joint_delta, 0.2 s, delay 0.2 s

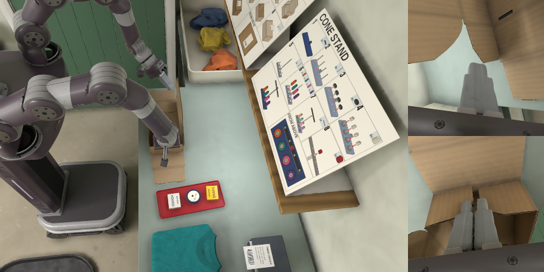R joints -4 63 2 92 -139 -28 53, 494 -92 60, -1 31 -95, -100 -5 -1, 6. L joints 19 39 47 84 -62 -43 102, 518 204 90, 61 -43 -66, -55 38 -75, 0. Torso joints 758. Base. Camera 509 -706 1075, 11 54 -83, 99 -10 7

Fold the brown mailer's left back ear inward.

R497511502492503508498504 L492520485481495508517500 T499 B500500500
